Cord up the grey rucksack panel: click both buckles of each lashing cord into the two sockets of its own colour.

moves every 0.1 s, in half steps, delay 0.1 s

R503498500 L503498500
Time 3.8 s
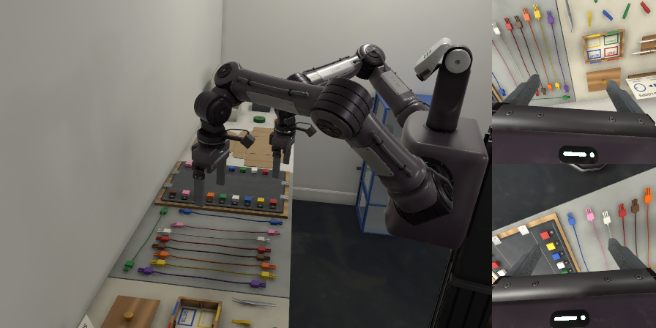C524 R537660592500600500466500406110e603573623 L485634496500600500466500406110e549562453

R503496500 L503496500
R503488500e495492496 L504490499e496492508
R502478499e495480496 L503478498e496482505
R502470499e493470498 L503468498e495472506
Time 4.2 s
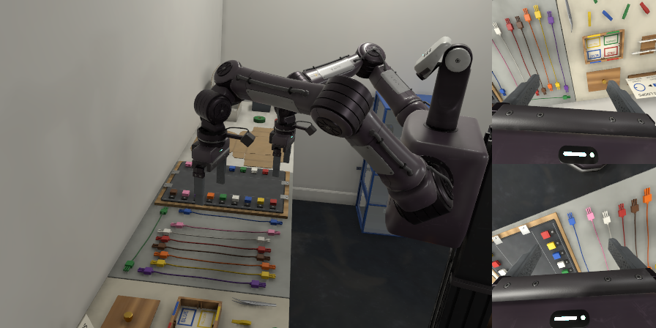C524 R537658592500600500466500406110e603572623 L485632496500600500466500406110e549561453

R504462499e493464498 L503462500e496464508
R504454499e496460498 L503454500e496460511
R503446500e498456497 L503446500e498458514
R503450500e496458495 L503450500e497460510
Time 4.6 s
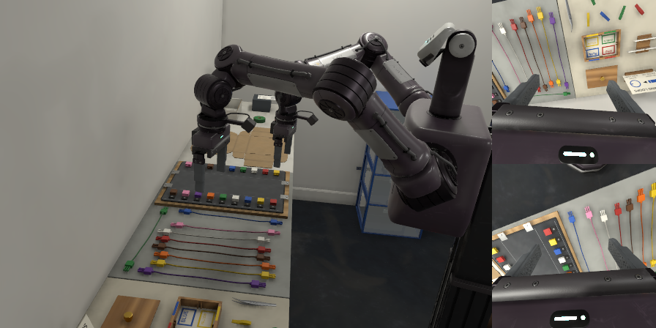C524 R537649592500600500466500406110e603564623 L485623496500600500466500406110e549553453

R502458499e495460496 L504458499e496462508
R502462499e493464498 L504460499e496464508
R502462499e493464498 L502462499e496464508
R503460500e495462496 L503460500e496464508
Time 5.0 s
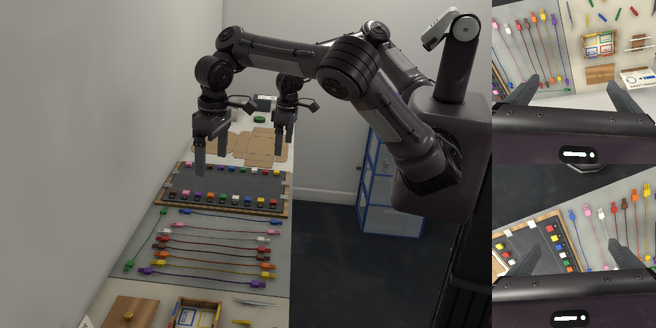C524 R537639592500600500466500406110e603554623 L485613496500600500466500406110e549543454

R503462500e495462496 L504460499e495464506
R504458499e493462498 L504458499e496462508
R504456499e495462496 L503458500e495462509
R503460500e495462496 L503460500e495464509
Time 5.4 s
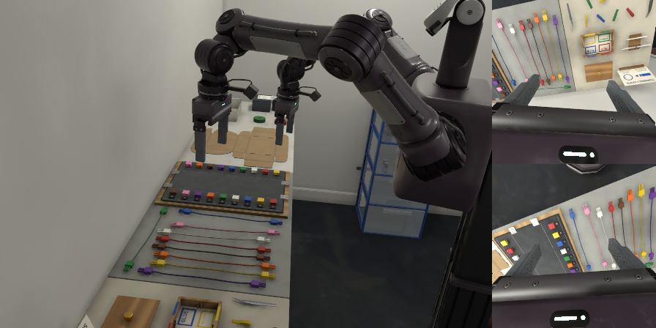C524 R537630592500600500466500406110e603546623 L485604496500600500466500406110e549534454

R502462499e493464498 L504462499e495464506
R502460499e493462498 L503460498e496462508
R503458500e495460496 L502458499e496462508
R503458500e495460496 L503458500e495462509
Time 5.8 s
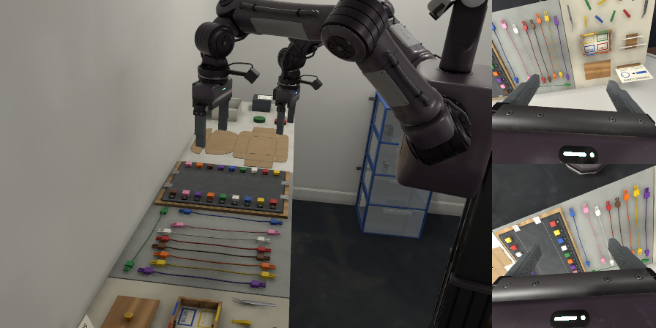C524 R536622592500600500466500406110e603537623 L485595496500600500466500406110e549525454

R504458499e495460496 L504456499e495462509
R504460499e493462498 L504460499e496462508
R503458500e493462498 L503458500e496462508
R502458499e493460498 L503458500e495462509
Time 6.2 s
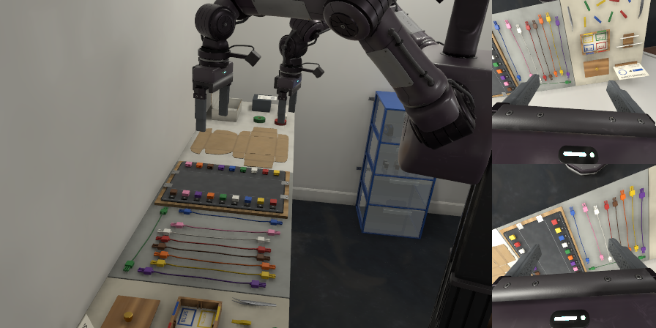C524 R537613592500600500466500406110e603528623 L485586496500600500466500406110e549516453

R502458499e495460496 L504458499e495460509
R503462500e493462498 L504462499e495462506
R504468499e492464499 L504468499e494466505
R504478499e493474498 L504478499e492476506
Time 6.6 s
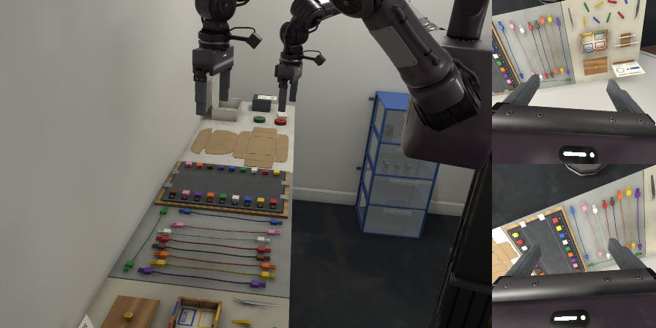C524 R536604592500600500466500406110e603518623 L485578496500600500466500406110e549507453

R503488500 Le493490508
L503496500
hold
hold
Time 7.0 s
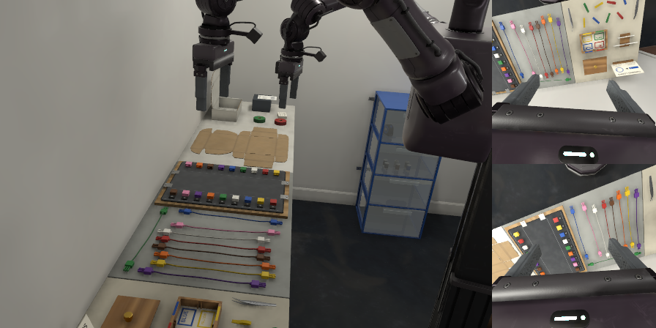C524 R537602592500600500466500406110e603515623 L485576496500600500466500406110e548504453

hold
hold
R503498498
R500502497498500501500
R495510494497498502500
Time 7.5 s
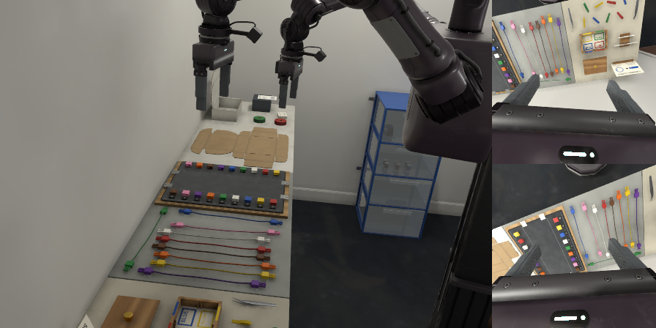C524 R537602592500600500466500406110e603515623 L485576496500600500466500406110e549503453

R493518490496496505500
R489524486495494506500
R484530479493494508500
R479536476492492509500
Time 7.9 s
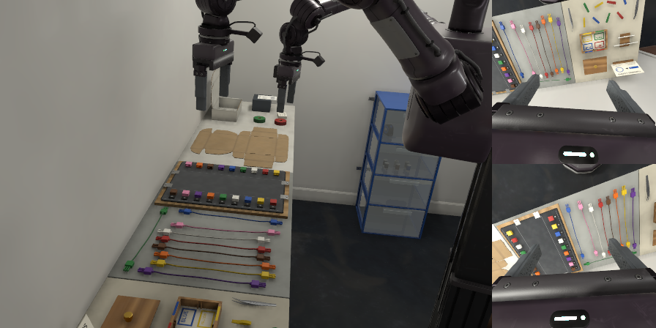C524 R534606590497600497468496405110e602517625 L485576496500600500466500406110e549504453

R477542470491492512500e482538509
R475546464488492514500e483546513
R474550460487494515500e483548513
R473552455485496517500e484550512
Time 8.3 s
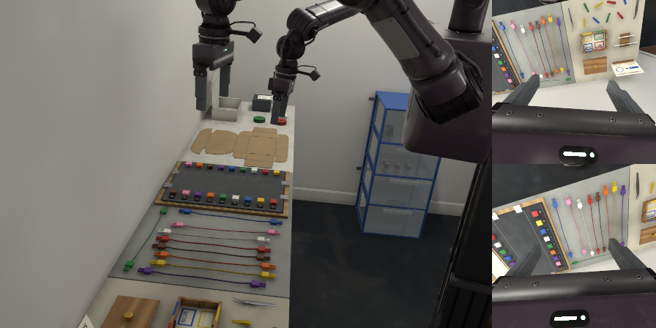C524 R529615583490599490475487404110e598525627 L485576496500600500466500406110e549504453

R472554451482496519500e488556514
R471552446480500520500e488564514
R471552446480504523500e493564513
R471550446478508524500e498570514
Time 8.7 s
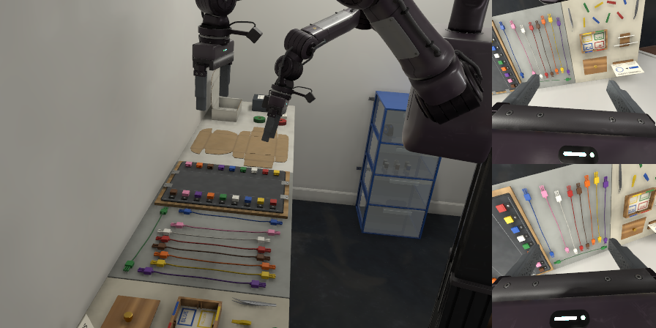C524 R522627572477594477479472406110e596537630 L485576496500600500466500406110e549503453

R473546448477512523500e499576511
R472542451478516524500e503576510
R473538455478518524500e505578504
R474532460483522523500e507580502
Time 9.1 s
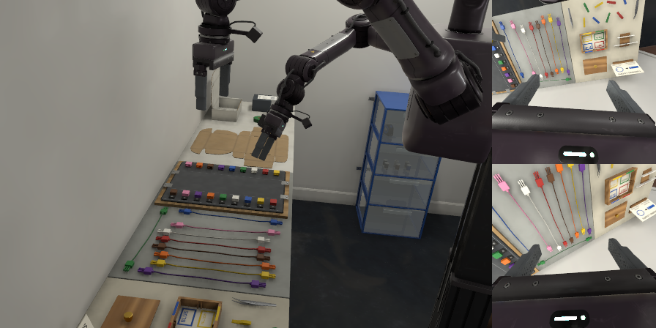C524 R515638561458584465478453414110e596552632 L485576496500600500466500406110e549504453

R472524466487524523500e506582495
R470518468493522520500e505588486
R466510468499520518500e499584476
R466504468504520515500e496586465
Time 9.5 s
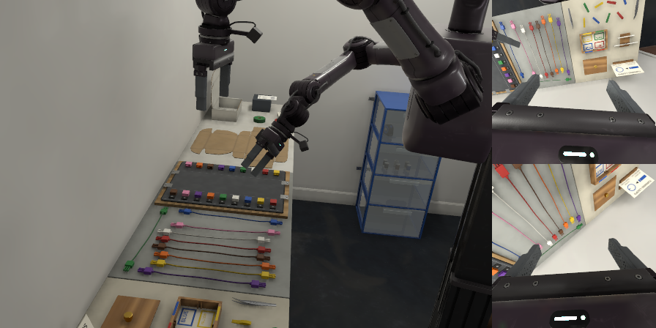C524 R508644553440572466473441424110e597570632 L485576496500600500466500406110e549504453

R465498471509518511500e496588455
R470496478512516506500e497588447
R479500489514516499500e502584443
R488508501512518493500e508582438
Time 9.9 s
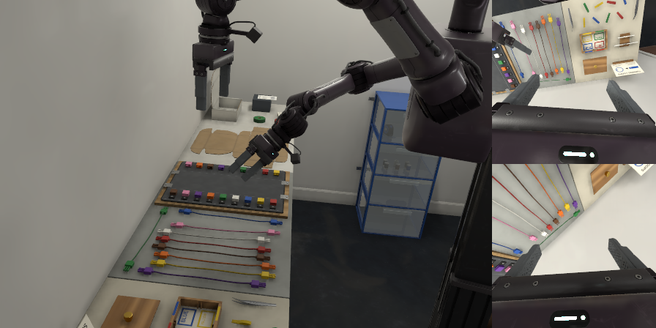C524 R500645547431569479467443424110e597589623 L485576496500600500466500406110e549504453

R498518514510518487500e516578435
R511532527511518481500e523574435
R525544536512518476500e529568432
R540556542511518471500e533562432
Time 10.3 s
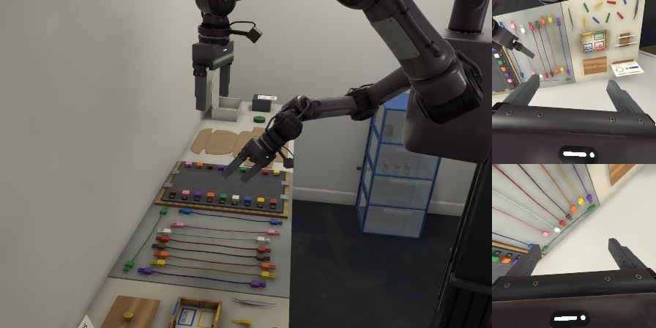C524 R499649549436577494452455425110e601607609 L485576496500600500466500406110e549504453

R551566547508516468500e537554434
R557572552508510464500e537544436
R561572556509506463500e532534440
R561570559508500464500e525526448
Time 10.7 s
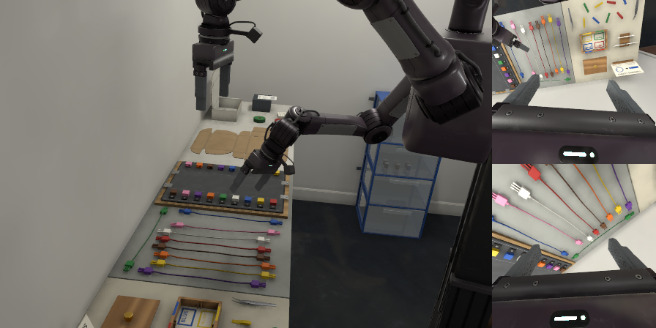C524 R509664559457590506435474428110e610620594 L485576495500600500466500406110e549503453

R552562558504494466500e515518458
R540552552501488472500e504510466
R528540546500486477500e499504476
R520530540498486481500e495500484
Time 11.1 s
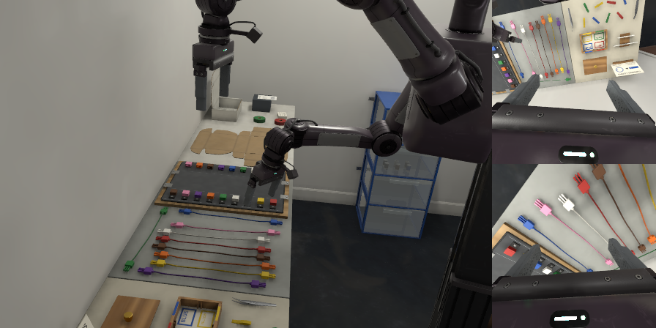C524 R520678572481598508434494425110e615624584 L485576496500600500466500406110e549504453

R516524533498486484500e491498489
R512520529499486488500e490496493
R511516524497486492500e490496497
R510512523497488492500e489496499
